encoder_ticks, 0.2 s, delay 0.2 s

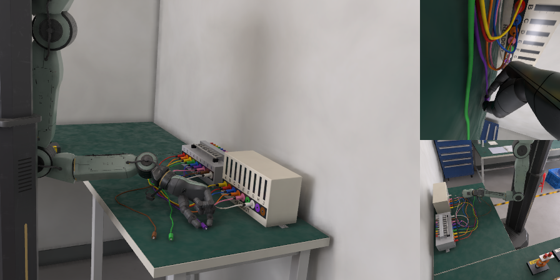R joints 49 -13 108 -44 -41 -19, 286 -445 14, -42 -74 -53, 85 -52 4, 7, tips 18 37 148, 21 75 150, 8 52 89, -13 48 80. Torso joints 640. Base. Camera -918 -1265 663, 80 54 -26, 58 -81 8
2606,1906,3280,1547,1582,1835,7,18,37,148,21,75,150,8,52,89,-13,48,80,640,0,0,2048

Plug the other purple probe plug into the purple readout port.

2607,1906,3279,1548,1582,1835,0,19,43,149,22,68,151,8,51,89,-13,48,80,639,0,0,2048
